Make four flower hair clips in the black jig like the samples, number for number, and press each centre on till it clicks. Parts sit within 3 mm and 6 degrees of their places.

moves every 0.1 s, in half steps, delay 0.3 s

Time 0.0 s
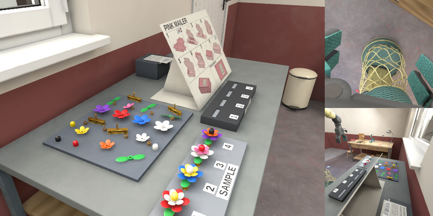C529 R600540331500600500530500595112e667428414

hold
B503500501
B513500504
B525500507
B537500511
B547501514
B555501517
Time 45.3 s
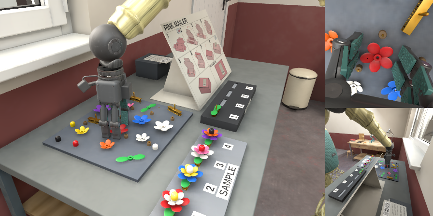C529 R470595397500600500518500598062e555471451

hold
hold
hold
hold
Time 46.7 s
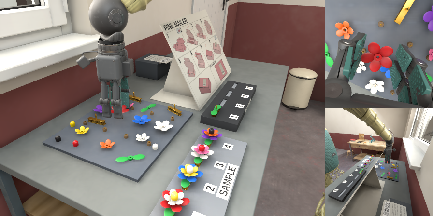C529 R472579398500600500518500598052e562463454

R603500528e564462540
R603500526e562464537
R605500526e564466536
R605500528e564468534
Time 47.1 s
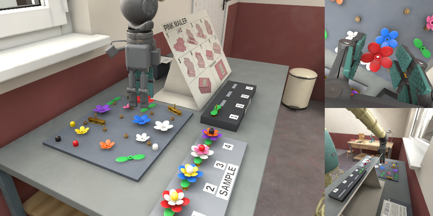C529 R491575403499600500518500598052e575453462

R605502528e566472534
R601506528e562474531
R593514525e553482525
R579524520e537486518
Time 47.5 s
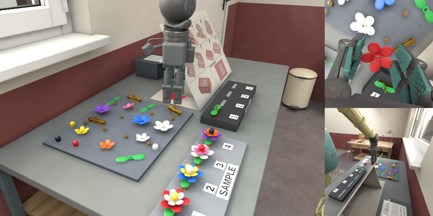C529 R513575409499600500518501598052e589445470

R551528513
R524526507
R508516500
R502506498
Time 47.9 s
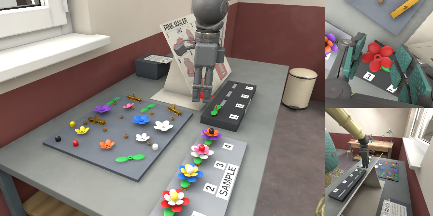C529 R532578415499600500518501598052e600440475

R500500500
R500500500500498500500
hold
hold
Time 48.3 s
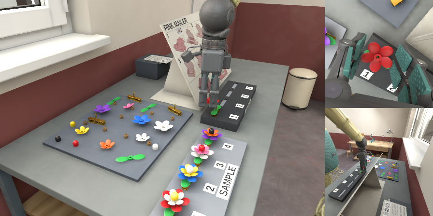C529 R536581416500600500518500598052e600440475

R506500500
R514502503
R522504503
R526504503
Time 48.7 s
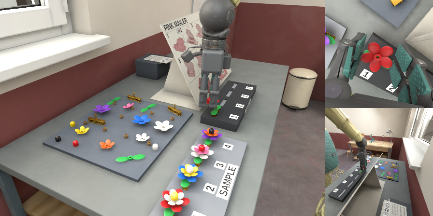C529 R536581416500600500517500599052e600440475

R522504501
R514506501
R506508500
R502508500e494506502
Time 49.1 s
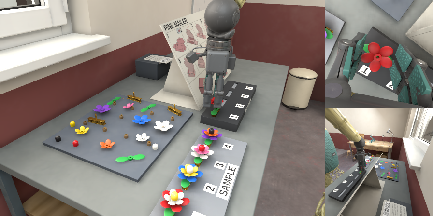C529 R540582417500600500517500599052e602439475

R500508500e492506502
R500510500e492504498
R500512500e490504495
R500514498e488504495
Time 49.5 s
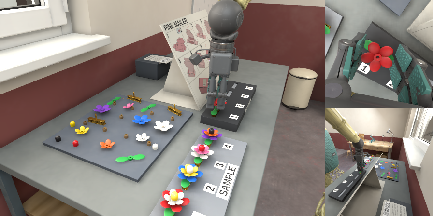C529 R542584417500600500517500599052e602439475

R498512498e488504495
R498510500e492504496
R500504500e496502498
Re500500500
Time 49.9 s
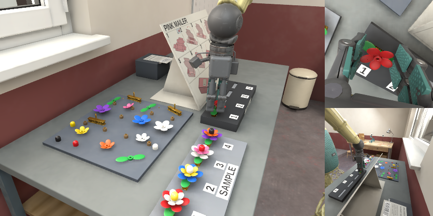C529 R542586417500600500517500599052e600440475

R500500498
hold
hold
hold
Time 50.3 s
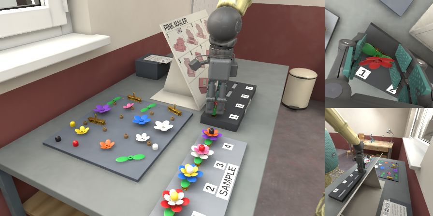C529 R541587417500600500517500599052e599440474

hold
hold
R502482500
R502466500
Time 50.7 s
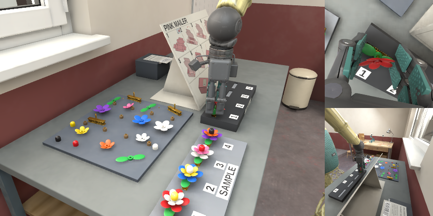C529 R541588417500600500517500599051e599440474

R502468498
R498484500
R484492497e496506504
R476494495e488508501
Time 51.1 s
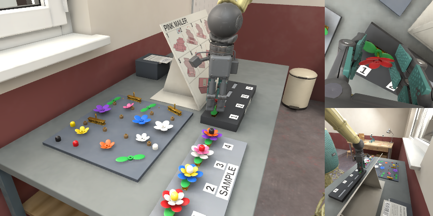C529 R542584417500600500517500599051e602439475

R482496497e490506499
Re496502500
hold
hold
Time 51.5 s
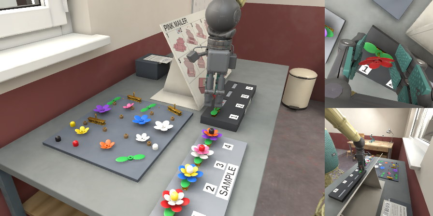C529 R539581417500600500517500598051e602439476

hold
hold
R496486498
R488474495
R466466490
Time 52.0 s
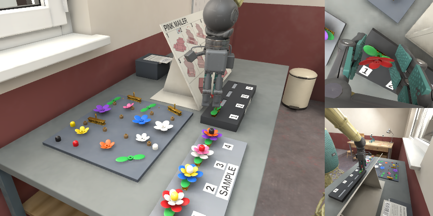C529 R538581417500600500517500599051e602440476

R441468485e478508493
R417478477e455518483
R403490475e439524475
R397496472e434528470
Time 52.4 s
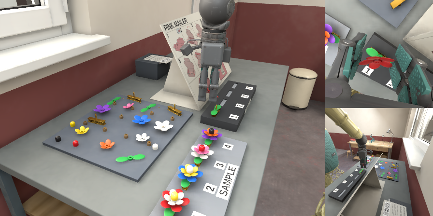C529 R533576415500600500517500599051e602439476

R397500472e432532466
R397500472e434532466
R397500472e434534464
R397500472e436536462
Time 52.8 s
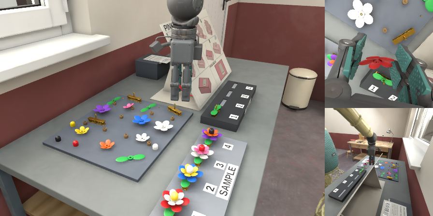C529 R512573409500600500517500599051e591444471

R397504472e436540462
R399512472e436546460
R405524475e436550460
R425540480e444548467
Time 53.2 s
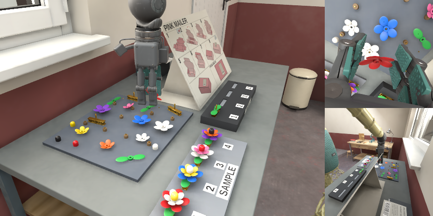C529 R491574403501600500517500599051e576452463

R447550487e453544473
R472548494e471532484
R490540497e482520493
R500534500e488514497
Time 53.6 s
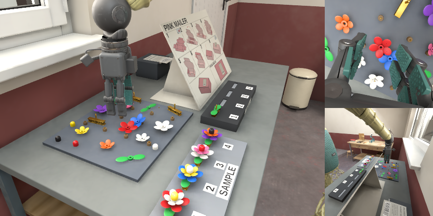C529 R472580398501600500517500599052e563462455

R502534500e490514497
R500534500e490516497
R500530500e490514497
R500522500
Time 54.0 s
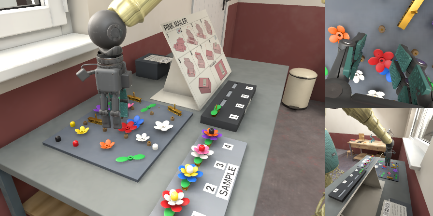C529 R470589398500600500517500599051e558468452

R500514500
hold
hold
R500504500500500500509
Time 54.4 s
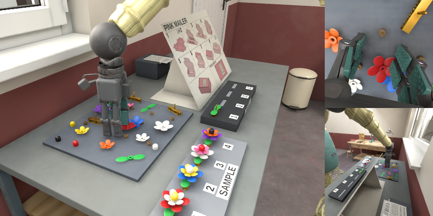C529 R470595398500600500517500599052e556471452

hold
hold
hold
R502496500
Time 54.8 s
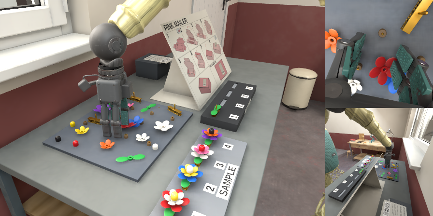C529 R470595398500600500517500599061e555471451

R502488500
R500474500500502500507
R500460500
R498460498
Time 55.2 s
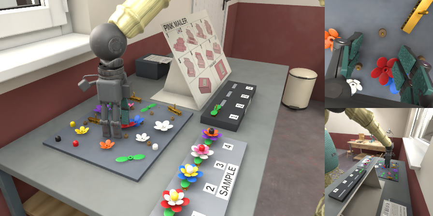C529 R470595398500600500517500599061e555471451

R498472498500502500500
R498484500
R498492500
Re500504506
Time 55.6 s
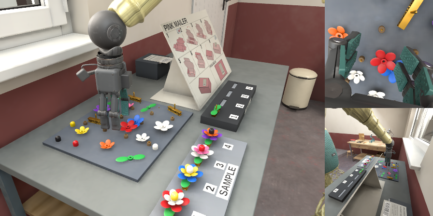C529 R470587398500600500518500598067e558467451

hold
hold
R502500498500494500500
R502500498500484500500
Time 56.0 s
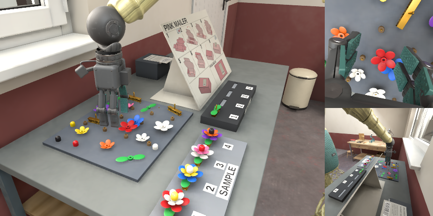C529 R470586398500600500519500598067e558467452

R502500500500474500500
R504500502500468500500
R506500500500464500500
R506500498500464500500e499514522
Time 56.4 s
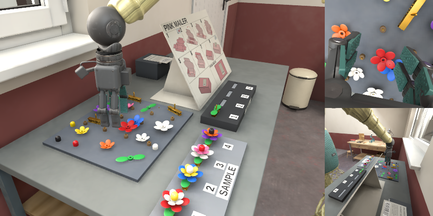C529 R470586397500600500511500599067e558467453

R504500500500464500500
R506500502500464500500
R508498500500464500500
R508498498500464500500
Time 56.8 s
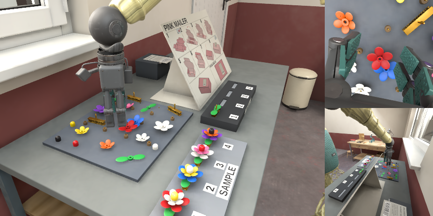C529 R471586398500600500485500599067e558469456

R508500500500464500500e503512522
R510502501500464500500e503514524
R510500501500464500500
R508500500500464500500
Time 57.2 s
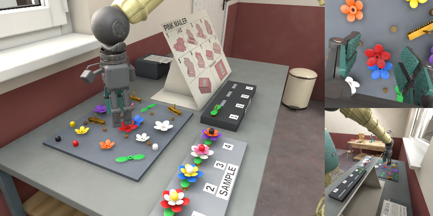C529 R472586398500600500459500591067e558471460

R506500500500464500500
R508500500500464500500
R506498500500464500500
R506498500500466500500e501516520
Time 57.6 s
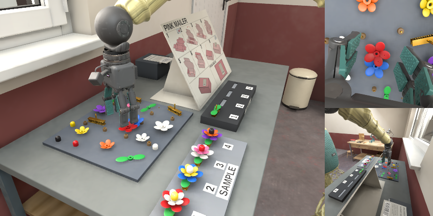C529 R474586398500600500436500576067e559474464

R504500500500466500500
R504502500500466500500
R502500498500472500500
R502500498500482500500
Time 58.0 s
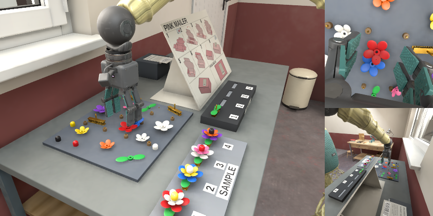C529 R475586398500600500418500557067e559476468

R500500500500490500500
hold
R500498500
hold
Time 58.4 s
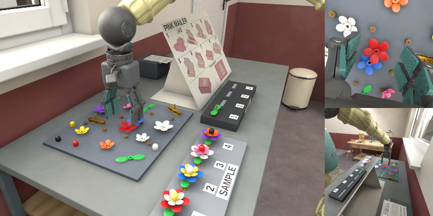C529 R476586398500600500409500541067e559478470

R500500500500502500492
R500506498500504500500
R500514494500506500500
R500524494500506500500
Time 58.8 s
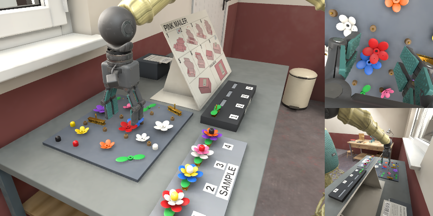C529 R476586398500600500408500540068e559478470

R500530496
R500530498e490518501
R500524500
R500518500
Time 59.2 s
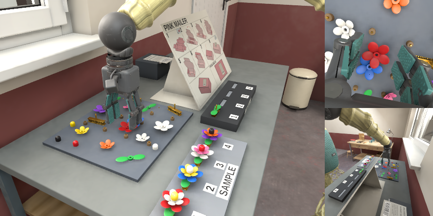C529 R476590398500600500410500544059e558479469

R500512498
hold
hold
R500498500500500500491
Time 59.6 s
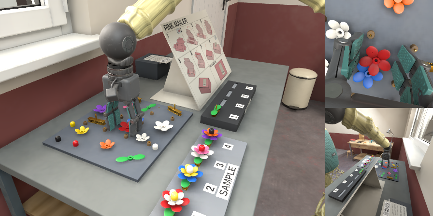C529 R476595398500600500410500544060e556482469

hold
R500500500
R500500500500500500497
hold
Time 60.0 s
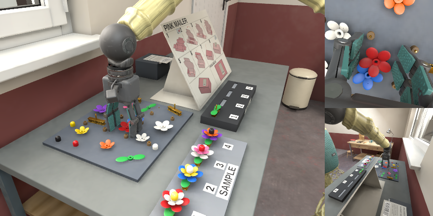C529 R476595397500600500410500544055e556482468

hold
R500500500500502500496
R500500500500502500509
R498500502500500500510
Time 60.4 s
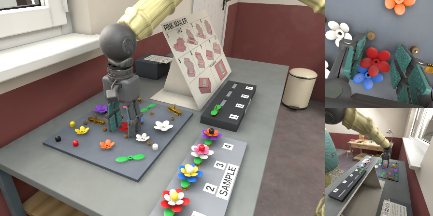C529 R476595397500600500410500543051e556482468

hold
R500500500500500500490
hold
hold
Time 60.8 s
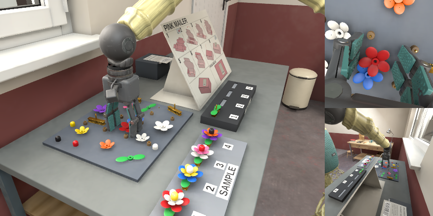C529 R476595398500600500410500544060e556482469

hold
hold
hold
R500486498
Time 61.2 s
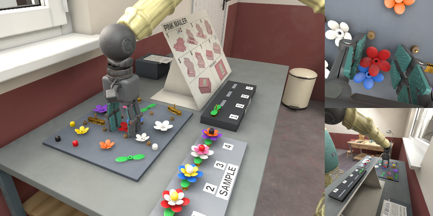C529 R476595398500600500410500544051e556482469

R500470498
R500448500
R502434500e522472507
R508434500e523472511
R520444503500502500500e525472513
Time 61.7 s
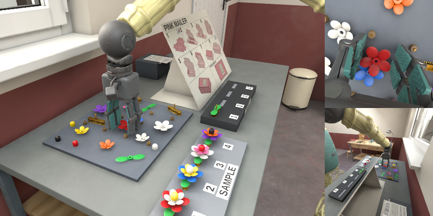C529 R476592397500600500410501544051e557481469

R544458506498502500500e537470528
R570468510496502502500e550468541
R587482515496504502500e555470549
R597492515496504500500e559472551
